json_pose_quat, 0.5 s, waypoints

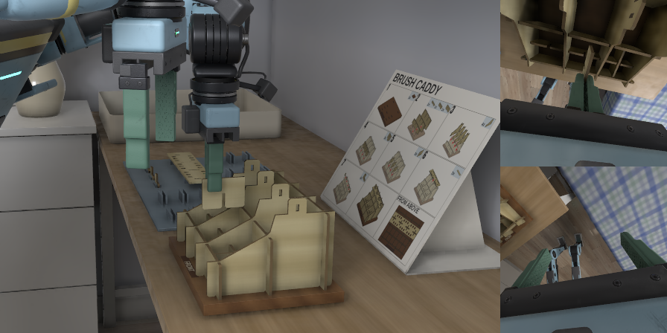R 462 -276 1041, -1 1 -100, 1 -100 -1, 110. L 468 69 908, -1 2 -100, 37 -93 -2, 3. Base. Camera 637 -994 1200, -10 96 -24, 99 11 2
{"right": {"position": [0.462, -0.276, 1.041], "rotation": [0.003, -1.000, -0.005, 0.003], "gripper": 0.110}, "left": {"position": [0.468, 0.069, 0.908], "rotation": [0.009, -0.982, -0.190, 0.002], "gripper": 0.003}, "base": [0.000, 0.000, 0.000]}

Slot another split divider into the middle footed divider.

{"right": {"position": [0.462, -0.276, 1.042]}, "left": {"position": [0.468, 0.073, 0.871], "rotation": [-0.001, -0.982, -0.190, -0.001], "gripper": 0.000}}
